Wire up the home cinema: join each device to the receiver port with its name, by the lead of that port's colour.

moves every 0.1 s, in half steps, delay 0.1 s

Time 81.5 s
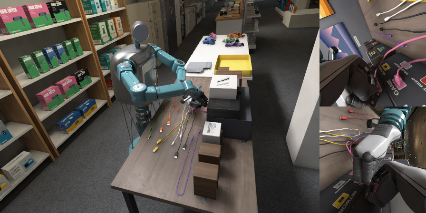C533 R559670503556580480526505596006t519532608i518561608m506545563e459624478 L552671504586535462540500592000t518464607i520451607m507456570e524642615

hold
L520508500t501493497i501504499
hold
Lt501492496i501505498
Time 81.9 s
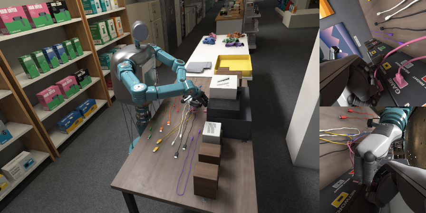C533 R559670503556580480526505596006t518532608i518561608m506545563e459624478 L553670504586534462540500592000t517465607i520452606m507456570e524641615

R506506500
R502506500 Lt501490496i500505498
R500506502
R498506502t498526480i506473478 Li501506497m500500499
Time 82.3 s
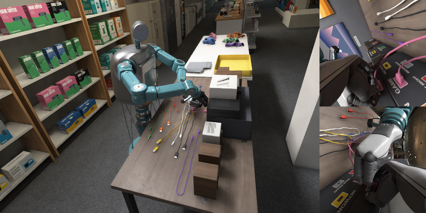C533 R559670503556580480527505596006t518532608i518561608m506545563e459624478 L553670504586534462540500592000t517465607i520452605m507456570e525641615

R498506502 Lt501489495i501507497
hold
Lt502487494i502508496
hold
R500504502
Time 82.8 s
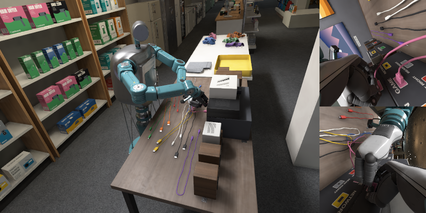C533 R559670503556580480527505596006t517532608i518561608m506545563e459624478 L553670504586534462540500592000t517465607i520452605m507456569e525641615

Lt502486493i502509495m499500499
Rt500522486i504478484
Rt499508496i501491496 L516510501t502490495i501503498m500500501
R500502502t500499500i500501500 Lt501498498i499493501m500501503
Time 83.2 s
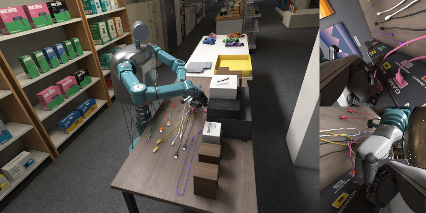C533 R559670503556580480527505596006t516532608i519561608m506545563e459624478 L553670504586534462540500592000t517465606i520452605m506456569e525641615

Rt500499500 Lt500504501i498485503m500500505
Rt500498500i500503500 Lt500506502i497485503m500500504
Rt500498500i500503500 Lt500506502i496487504
R498500502t499495499i499506500m500499502 L502498502t500504501i498496501
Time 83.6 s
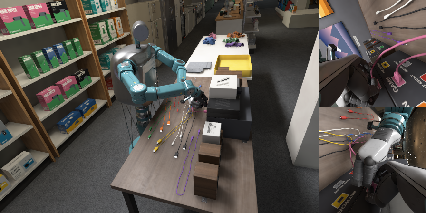C533 R559670503556580480526505596009t516530608i518562609m506545563e459624478 L554671504586535463540500592004t517467606i519440607m506457573e524642615

R490490505t500492498i499507499m500499505 L496490504
R482478505t501494498i499505499m500498507 L487478507t500502500i500502500
R473466508t501498499m500499507 L473464510
R466460505t501501500m500500506 L469458517t500499500
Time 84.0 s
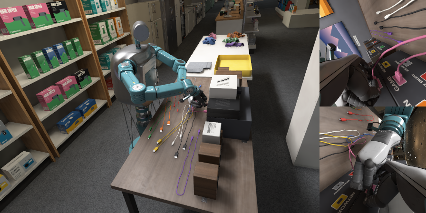C533 R557668504556580480526505596019t516523607i517569608m506544568e457623477 L553669505586535463540500592010t518471607i517435608m506457574e526641616

R461468469e459480485 L490470545t500499500
R456482433500502502500 L514484575
R448494424500506502500t500501500m500500501 L528496598500496500500e550502590
R440502433502514504500 L529502608500492502500e544504597
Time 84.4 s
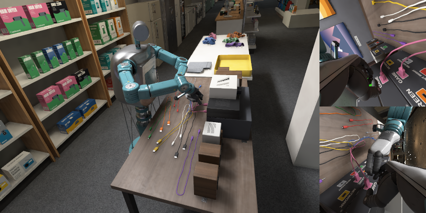C533 R549662498556580480527506596018t517523607i517570608m506544573e448619474 L551663514586535463540500592009t518470607i518436608m506457574e532640625

R440506451505528508500 L527508612502486506500e534510594
R443508467507542511500 L527516614503478510500e521514585
R444510478509550513500 L527524614503470512500
R445514484511556513500 L525530612503468512500
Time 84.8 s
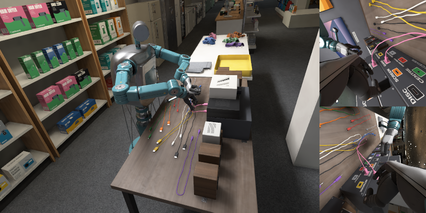C533 R536663486547584472545505589018t517524606i517570608m506543574e434617472 L556664538588538472531500595009t518470607i518436608m506457574e539641644

R445516492513556511500 L525534610503464512500
R448514498515556511500 L525536608503462514500e495520561
R448516500517558509500 L525538608501460516500e493518559
R448518502517558507500 L525538610499458516500e489520559
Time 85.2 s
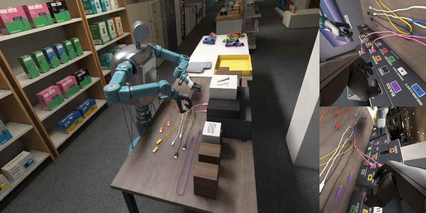C533 R523666484526590465576503565018t517524606i517570608m506543574e424616472 L561671563588547494506500600009t518470607i518436608m506457574e539646659

R444520505517556507500 L523538610499456516500e487520557
R440520505516554505500 L523536608497456516500e484516555
R444518505514546503500 L523536608497456516500e483512558
R452514504510534501500 L525536608495456516500e481508560
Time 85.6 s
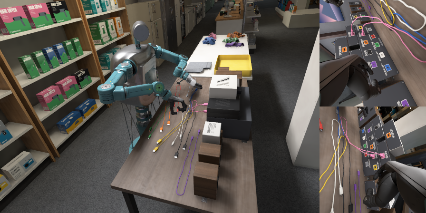C533 R511670484508595469596501528018t517524606i517570608m506543574e415615473 L565679587579557520475501597009t518470607i518436608m506457574e536650672

R472510502506518500500 L525536608493458517500e479506562
L525536608493458515500e479502564
L523536608493460513500e477496564
L523536608493462511500e473490566
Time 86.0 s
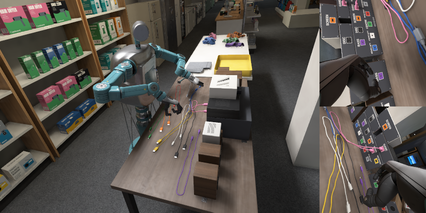C533 R504672485504596473599500513018t517524606i517570608m506543574e409615474 L570687612563567539446501584009t518470607i518436608m506457574e532651686

L525536608491466511500
L525536608493468509500
L523534605493472509500
R500500500 L520530595493476507500
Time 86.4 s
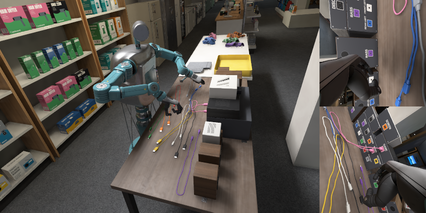C533 R504672485504596473599500513018t517524606i517570608m506543574e410614474 L574695636545574549426500568009t518470607i518436608m506457574e525648700

L516524577494482504500
L513518555498490502500
R500500500 L506510528500496500500
hold
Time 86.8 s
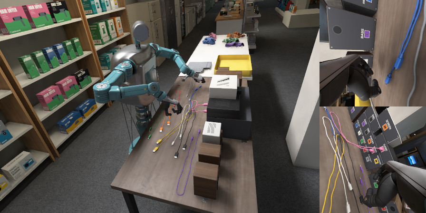C533 R504672485504596473599500513018t517524606i517570608m506543574e410614474 L577701653536578552418500557009t518470607i518436608m506457574e519644710

L500500500
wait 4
L498500500
hold
hold
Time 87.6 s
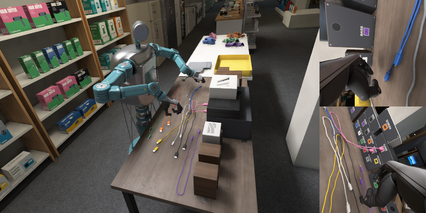C533 R504672485504596473599500513018t517524606i517570608m506543574e410614474 L577701654536578552418500557009t518470607i518436608m506457574e519644710

hold
L498516500500502500500t500504500i500496500
L496534502500504500500
L496544502500506502500e498508498
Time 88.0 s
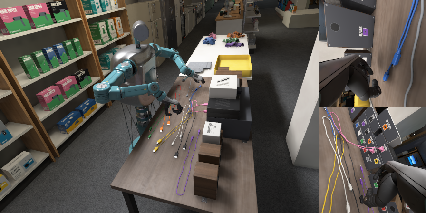C533 R504672485504596473599500513018t517524606i517570608m506543574e410614474 L577703654536578552418500557011t518472606i518434608m506457574e519644710

L498544500e500508496
L500536498498502500500
L500526500
L498516500
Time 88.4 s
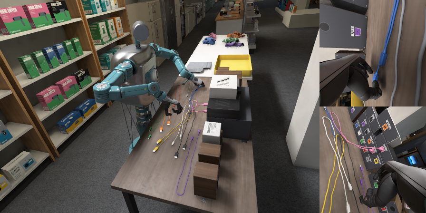C533 R504672485504596473599500513018t517524606i517570608m506543574e410614474 L576712654537578550420500559014t518474607i518432608m506457574e518646709

hold
hold
L500502500t500495500i500505500
L500502502
Li500505500
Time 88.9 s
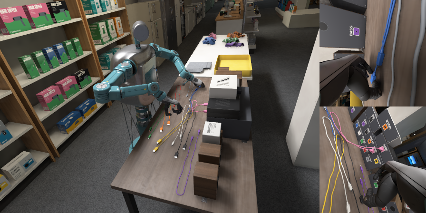C533 R504672485504596473599500513018t517524606i517570608m506543574e410614474 L576713654537578550420500559013t517473606i517433608m506457574e518647709

L500502502i501505500
Lt500499500i500505500
L500500502t500498500i500505500
Lt500497500i500505500
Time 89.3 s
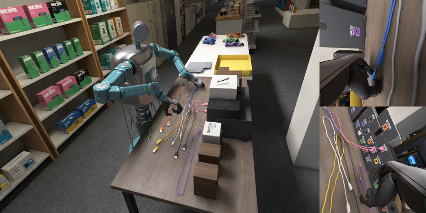C533 R504672485504596473599500513018t517524606i517570608m506543574e410614474 L577713654537578550420500559006t517469606i518439608m506457574e518647709

L500496500t500497500i500505500
L500478500500502500500i500503500
L500454498500506500500t501492495i502509494m500500499
L497432492500516500500t502484490i503515489m500500497
